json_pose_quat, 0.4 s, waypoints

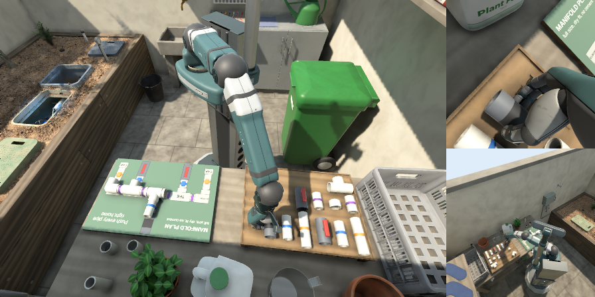R 269 622 965, -40 45 -80, 52 -60 -60, 38, tips 15 19 124, 24 72 125, 6 73 125. Base. Camera 537 697 1732, -39 -47 -79, -75 67 -2
{"arm": {"position": [0.269, 0.622, 0.965], "rotation": [0.296, -0.888, -0.332, 0.113], "gripper": 0.038, "thumb": [0.015, 0.019, 0.124], "index": [0.024, 0.072, 0.125], "middle": [0.006, 0.073, 0.125]}, "base": [0.000, 0.000, 0.000]}

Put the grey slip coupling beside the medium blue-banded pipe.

{"arm": {"position": [0.269, 0.622, 0.966], "gripper": 0.020, "thumb": [0.016, 0.036, 0.121], "index": [0.023, 0.065, 0.123], "middle": [0.006, 0.064, 0.123]}}
